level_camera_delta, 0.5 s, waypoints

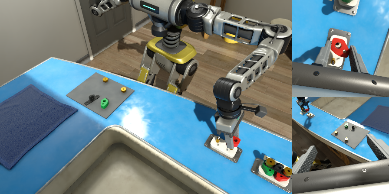R -266 365 1027, 22 44 -87, -97 -2 -25, 110. L 276 615 389, 27 94 -20, -59 0 -80, 39. Base. Camera 688, -2 72 70, 100 3 0

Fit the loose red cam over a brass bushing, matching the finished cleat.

L500511500500500500461
